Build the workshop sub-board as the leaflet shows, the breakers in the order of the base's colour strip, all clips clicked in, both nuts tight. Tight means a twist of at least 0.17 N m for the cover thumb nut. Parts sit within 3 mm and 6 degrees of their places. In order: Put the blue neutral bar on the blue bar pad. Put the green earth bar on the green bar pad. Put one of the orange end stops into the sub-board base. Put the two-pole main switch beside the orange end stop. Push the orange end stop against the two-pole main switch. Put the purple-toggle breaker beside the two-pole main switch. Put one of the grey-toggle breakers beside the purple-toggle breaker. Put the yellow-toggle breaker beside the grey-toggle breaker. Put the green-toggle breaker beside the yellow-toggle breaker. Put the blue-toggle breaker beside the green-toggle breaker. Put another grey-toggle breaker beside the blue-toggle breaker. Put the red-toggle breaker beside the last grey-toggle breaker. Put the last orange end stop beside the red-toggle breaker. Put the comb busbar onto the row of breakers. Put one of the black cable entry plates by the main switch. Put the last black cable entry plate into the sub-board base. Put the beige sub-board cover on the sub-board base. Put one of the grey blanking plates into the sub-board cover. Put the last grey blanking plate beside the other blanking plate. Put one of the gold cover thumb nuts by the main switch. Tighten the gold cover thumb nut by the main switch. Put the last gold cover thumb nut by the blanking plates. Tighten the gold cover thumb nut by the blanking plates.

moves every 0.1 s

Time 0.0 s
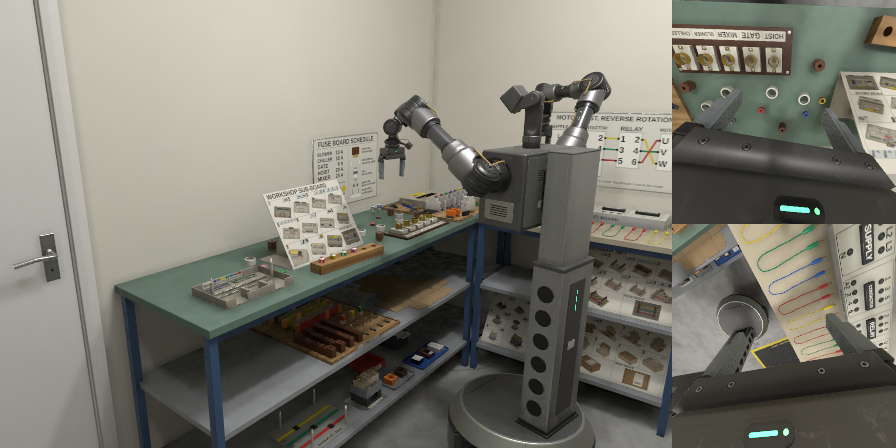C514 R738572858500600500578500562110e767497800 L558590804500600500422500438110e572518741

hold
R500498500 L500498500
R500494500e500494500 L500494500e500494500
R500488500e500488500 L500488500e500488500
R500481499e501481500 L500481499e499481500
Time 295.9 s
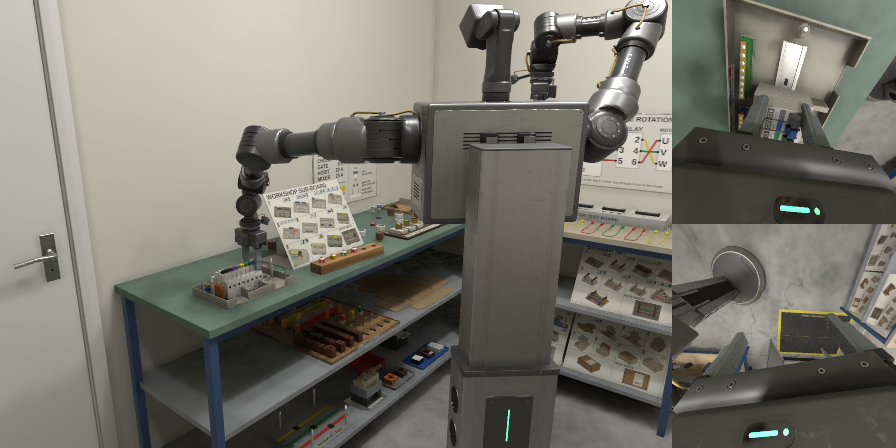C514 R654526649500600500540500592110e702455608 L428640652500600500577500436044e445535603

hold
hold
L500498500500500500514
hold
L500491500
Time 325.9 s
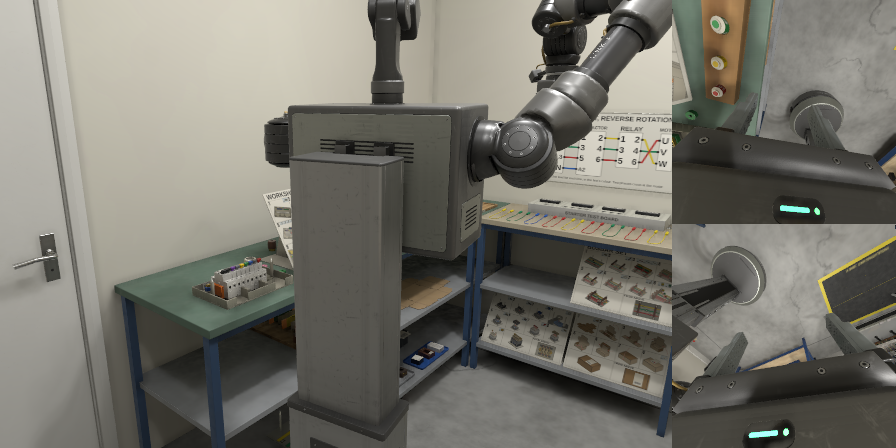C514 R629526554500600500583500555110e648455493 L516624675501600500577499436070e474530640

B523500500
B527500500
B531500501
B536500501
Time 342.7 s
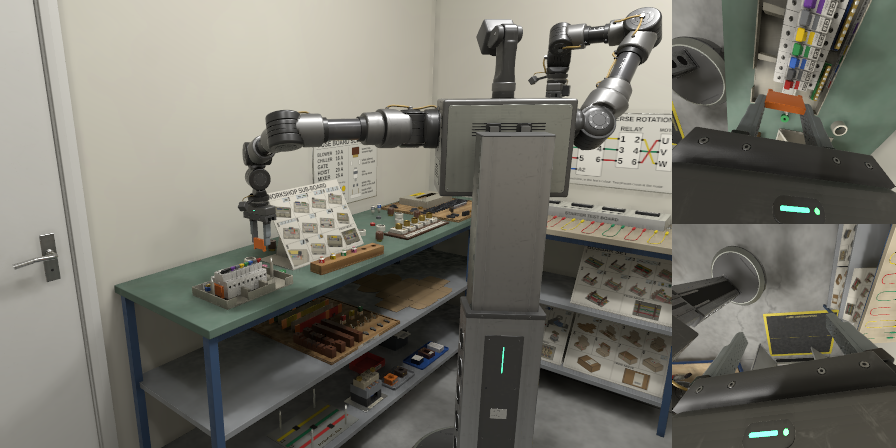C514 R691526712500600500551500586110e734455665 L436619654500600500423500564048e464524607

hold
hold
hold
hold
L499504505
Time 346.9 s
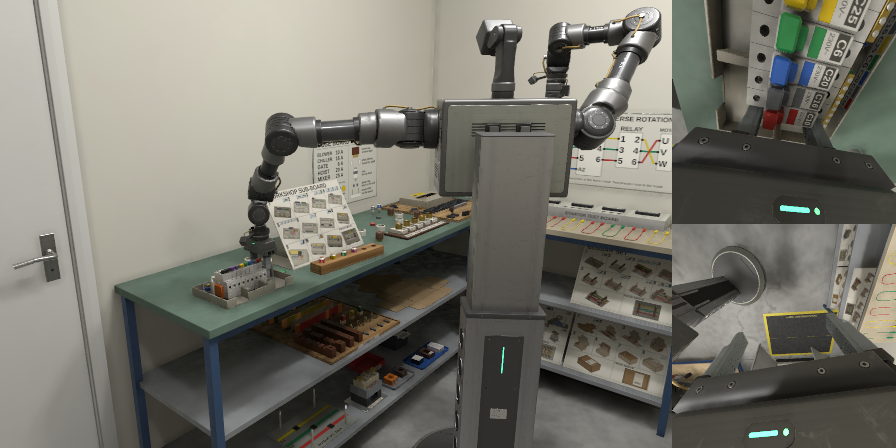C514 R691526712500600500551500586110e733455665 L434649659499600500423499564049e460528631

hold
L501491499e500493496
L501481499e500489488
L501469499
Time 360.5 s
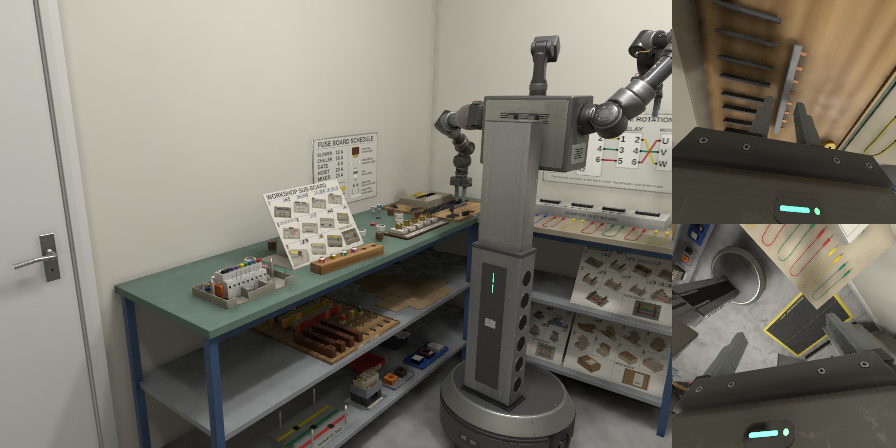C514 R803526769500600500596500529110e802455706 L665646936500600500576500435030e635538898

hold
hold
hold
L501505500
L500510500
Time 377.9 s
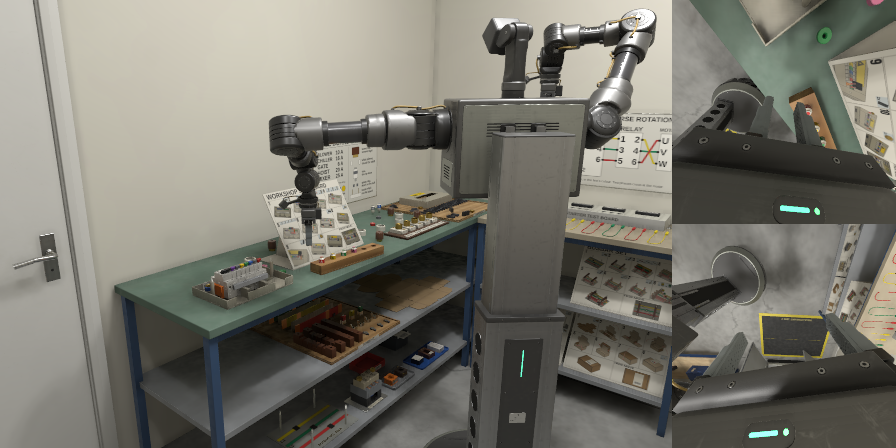C514 R686526715500600500541500591110e734455674 L477624672500600500496500600030e464528617

L543500544500525500500
L544500543500525500500
L543499542500524500500
L543499543500525499500
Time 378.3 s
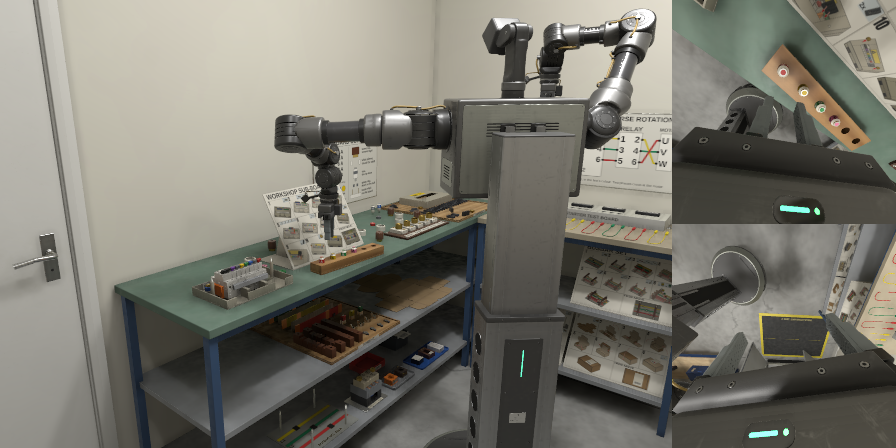C514 R686526715500600500541500591110e734455674 L492624687500600500526500597030e465529640

L543500543500525499500e515500561
L543500543500525500500e519497561
L542499543501524500500
L542499543500524500500
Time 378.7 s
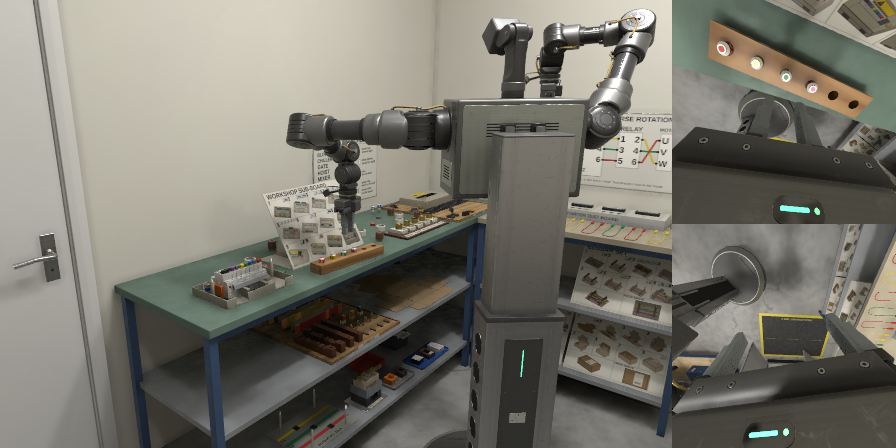C514 R686526715500600500541500591110e734455673 L511624706500600500560500580030e473528664

L538500539500522500500
L534500534500520500500
L524500524501514500500
L515499515501509499500
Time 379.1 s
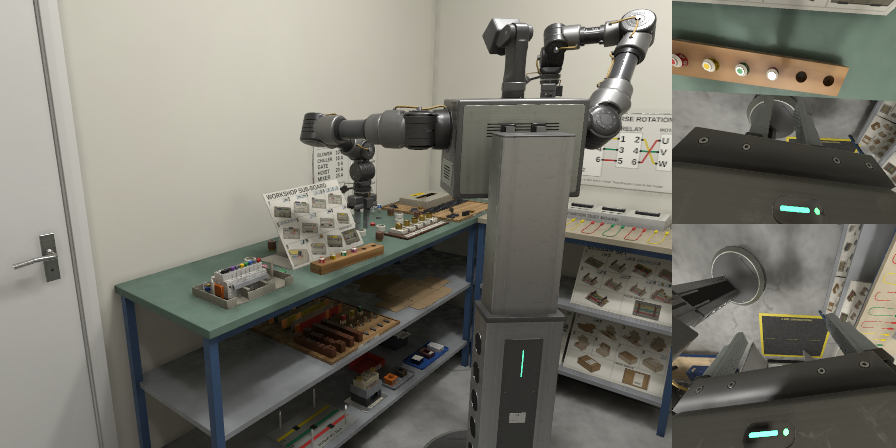C514 R686526715500600500541500591110e734455673 L522625717500600500577501564030e482529680

L507499506
L502500502500502500500
hold
hold
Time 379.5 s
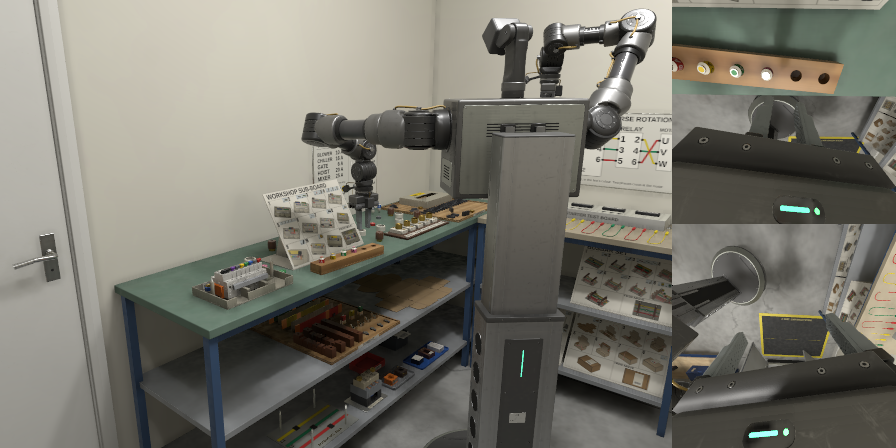C514 R686526715500600500541500591110e734455673 L524624719500600500579500561030e484529682

hold
B502500499
B507500495
B515500490
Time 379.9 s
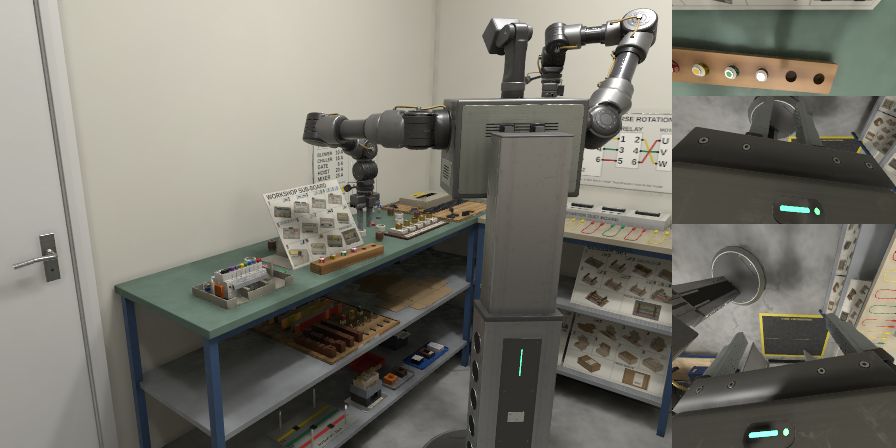C514 R688526715500600500543500590110e734455673 L526624722500600500581500559030e485529685

B524500488
L502501503 B534500487
L501501503 B542500484
B549500479
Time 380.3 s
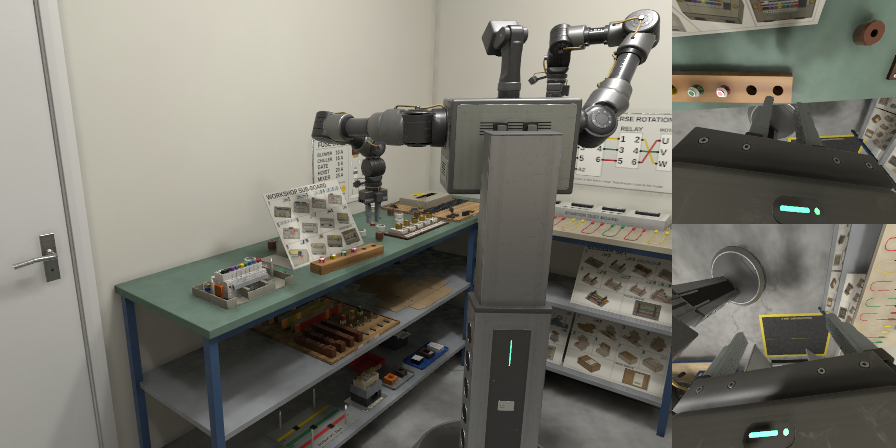C514 R695526723500600500548500588110e739455678 L534624741500600500584500554030e491529708

L500501502 B554500474
R501500500 B560500469
B565500463
B568500459
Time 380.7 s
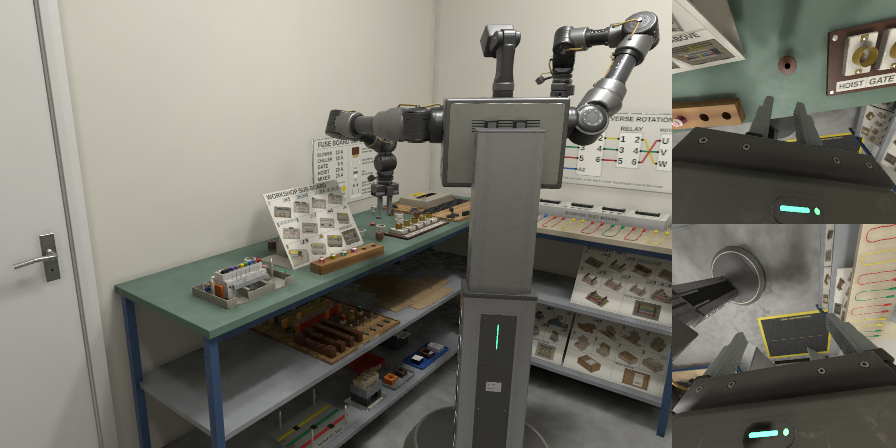C514 R709526742500600500558500581110e747455691 L551624778500600500590500544030e503529745

L502500502 B571499455
B574499452
R501500500 B574499451
L501500500 B572498450
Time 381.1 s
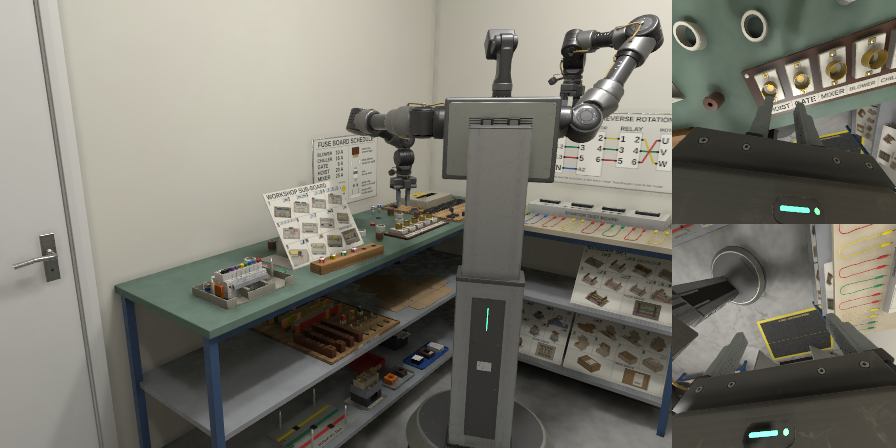C514 R725526759500600499567500574110e758455704 L572625813500600500594500534030e523529790

B571498448
B569498451
B565498456
B560498457
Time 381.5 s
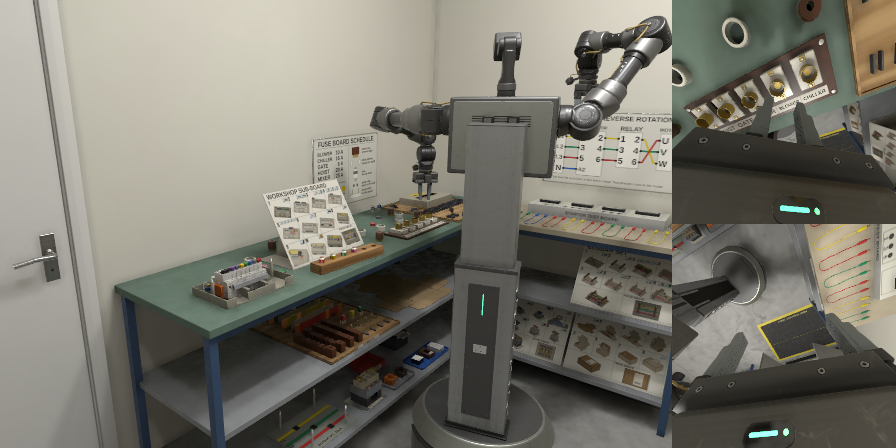C514 R748526774500600500578501563110e770455714 L605625851500600500598500518030e550529831

B554499463
B549499467
B541499471
B534500475
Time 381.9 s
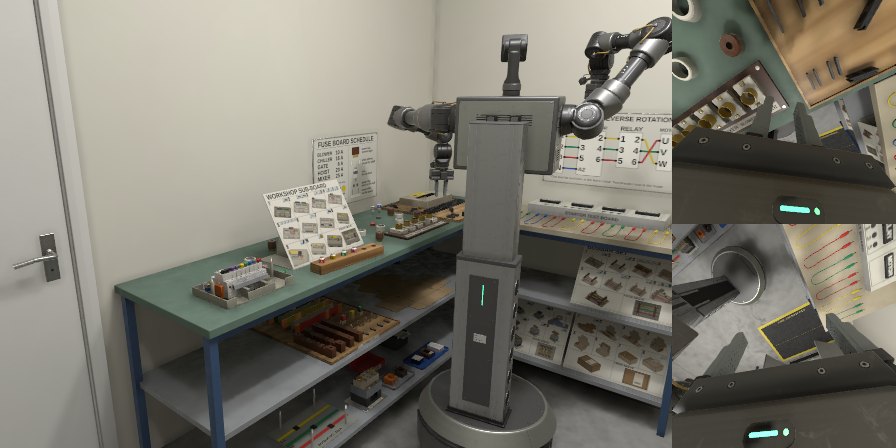C514 R763526781500600499583501556110e780455720 L628625871500600500600500509030e572529858

L499499498 B525500483
R498499499 L497499498 B517500488
L497499498
hold
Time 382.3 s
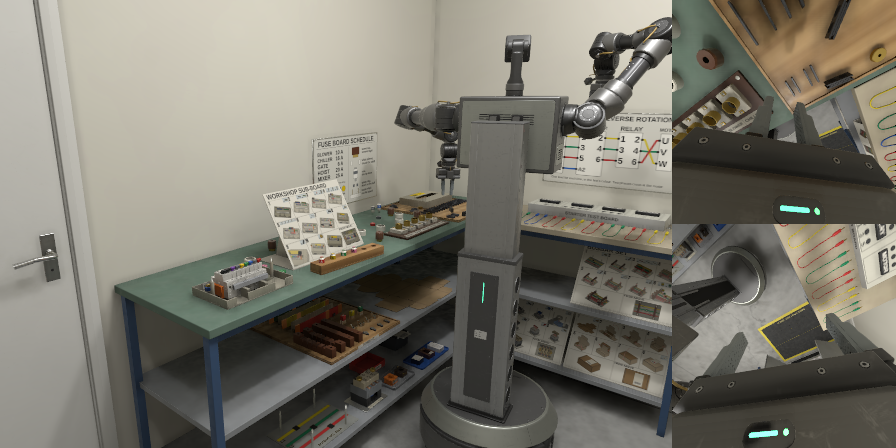C514 R768526784500600499585501553110e783455722 L635625877500600500600500507030e581529868

hold
hold
hold
hold
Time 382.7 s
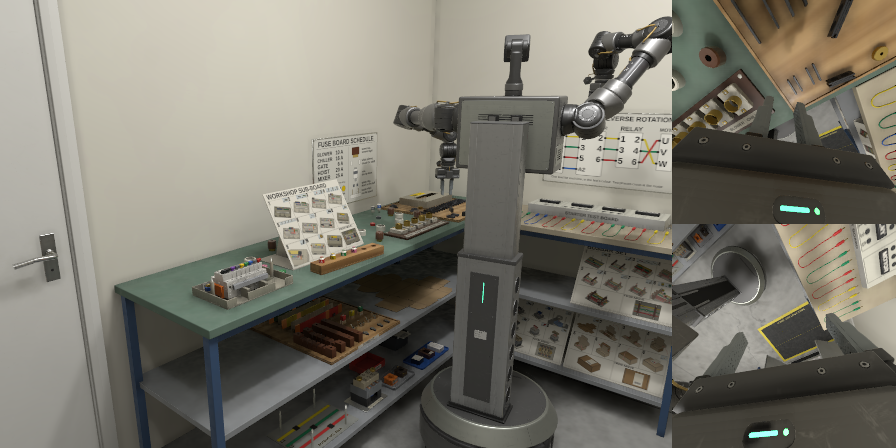C514 R767526783500600500585500553110e783455722 L634624876500600500600500507030e580529867

hold
R500500499
hold
hold
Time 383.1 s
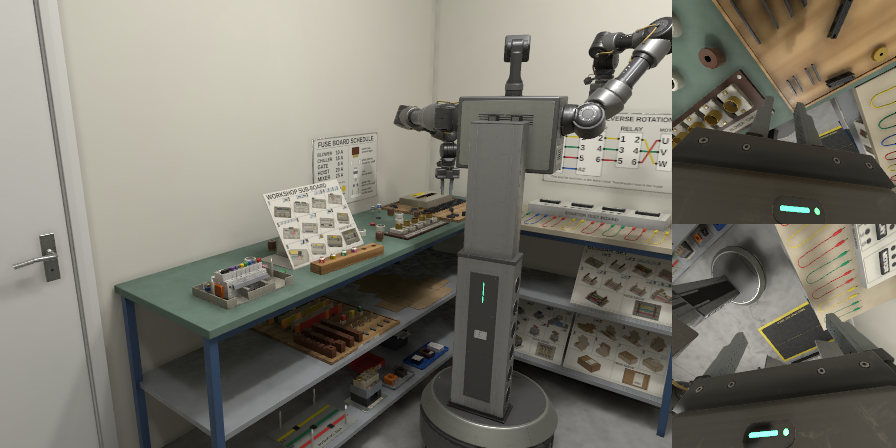C514 R767526783500600500585500553110e783455722 L634624876500600500600500507030e580529867

hold
L502500508
L505500517
L508500531500501500500
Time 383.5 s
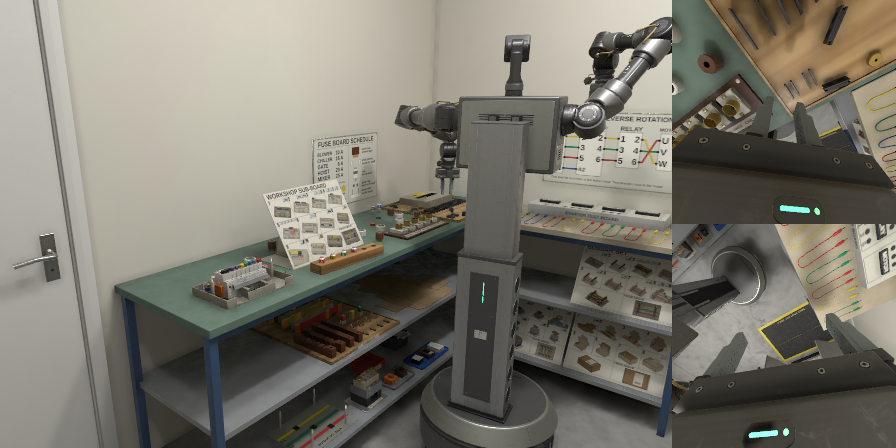C514 R767526783500600500584500553110e783455722 L635624879500600500600500507030e581529868

L511500542
L512500550500501500500
L513500551500501500500
L512500547500502500500
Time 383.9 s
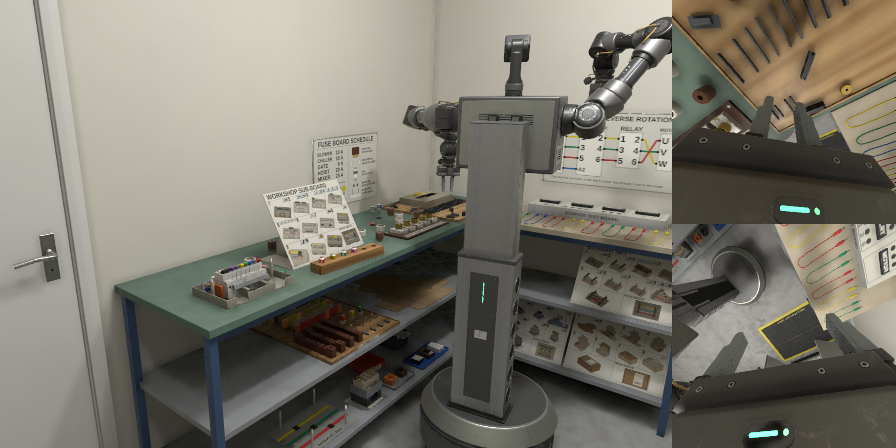C514 R767526783500600500585500553110e783455722 L640624899500600499600500505030e591529870

L510499540
L507499529501501500500
L505499519
L502500509
